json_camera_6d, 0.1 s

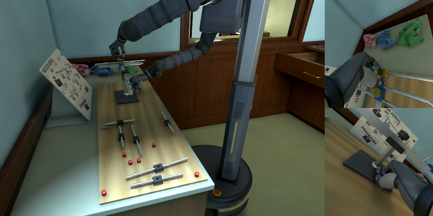R -174 -82 1256, -33 88 33, -90 -19 -39, 0, tips 34 67 99, 20 42 63, 5 40 64, -10 37 58, -22 37 54. L -264 -305 1338, 2 89 46, 78 27 -57, 17, tips 16 -25 124, 15 -70 125, 7 -44 66, -9 -41 59, -22 -41 52. Base. Camera 1298, -1 -89 -46
{"right": {"position": [-0.174, -0.082, 1.256], "rotation": [0.278, 0.427, -0.861, -0.902, -0.192, -0.386], "gripper": 0.000, "thumb": [0.034, 0.067, 0.099], "index": [0.020, 0.042, 0.063], "middle": [0.005, 0.040, 0.064], "ring": [-0.010, 0.037, 0.058], "little": [-0.022, 0.037, 0.054]}, "left": {"position": [-0.264, -0.305, 1.338], "rotation": [0.630, -0.368, 0.683, 0.776, 0.273, -0.569], "gripper": 0.017, "thumb": [0.016, -0.025, 0.124], "index": [0.015, -0.070, 0.125], "middle": [0.007, -0.044, 0.066], "ring": [-0.009, -0.041, 0.059], "little": [-0.022, -0.041, 0.052]}, "base": [0.000, 0.000, 0.000]}

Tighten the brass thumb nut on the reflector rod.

{"right": {"position": [-0.171, -0.070, 1.267], "rotation": [0.274, 0.442, -0.854, -0.907, -0.178, -0.383], "gripper": 0.000, "thumb": [0.032, 0.057, 0.107], "index": [0.020, 0.042, 0.064], "middle": [0.005, 0.040, 0.064], "ring": [-0.010, 0.037, 0.058], "little": [-0.022, 0.037, 0.055]}, "left": {"position": [-0.266, -0.304, 1.339], "rotation": [0.215, -0.447, 0.868, 0.976, 0.083, -0.199], "gripper": 0.018, "thumb": [0.015, -0.024, 0.124], "index": [0.015, -0.070, 0.125], "middle": [0.007, -0.044, 0.072], "ring": [-0.010, -0.040, 0.064], "little": [-0.022, -0.040, 0.057]}, "base": [0.000, 0.000, 0.000]}
